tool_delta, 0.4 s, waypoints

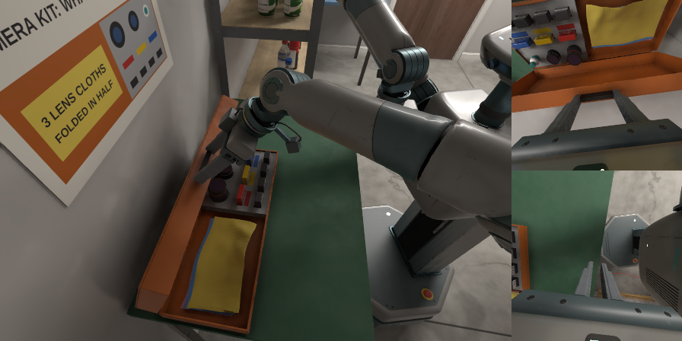R 317 555 542, 0 100 0, 99 0 -17, 19. L -119 445 403, -64 76 11, -17 0 -99, 80. Base. Camera 1503, -1 76 65, 100 2 0

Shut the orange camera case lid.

R500500500 L531499488500496500494 B500500500
